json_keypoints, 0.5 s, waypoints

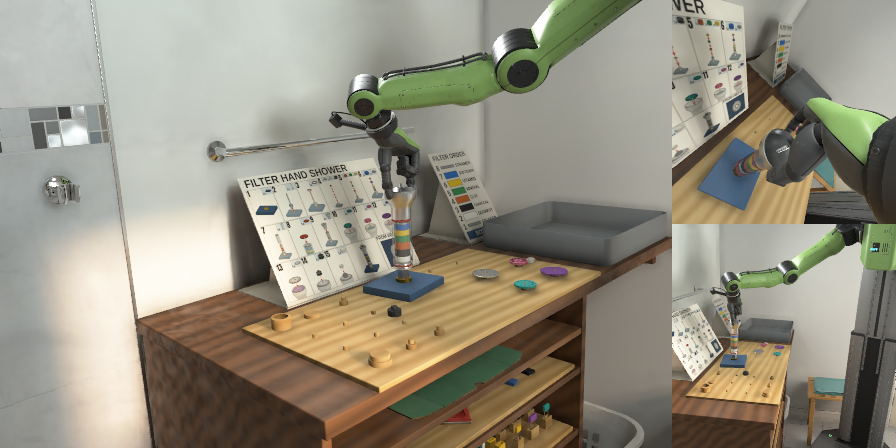R 401 -579 228, -5 8 -100, -83 -56 0, 42, tips 16 8 125, 15 85 125, 7 44 63, -10 42 56. Base. Camera 877 575 427, -27 -94 -21, -96 29 -6
{"arm": {"points": [407.2, -588.1, 347.8, 426.6, -561.8, 228.3, 375.5, -596.1, 228.3], "thumb": [16.0, 8.2, 124.7], "index": [14.9, 85.0, 125.3], "middle": [6.6, 44.4, 63.2], "ring": [-9.8, 42.2, 56.0]}, "base": [0.0, 0.0, 0.000]}

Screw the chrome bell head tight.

{"arm": {"points": [408.3, -589.2, 347.6, 426.3, -558.8, 228.3, 376.0, -600.9, 228.0], "thumb": [16.1, 4.7, 124.7], "index": [15.0, 87.2, 125.3], "middle": [6.6, 44.4, 63.1], "ring": [-9.8, 41.9, 56.7]}}
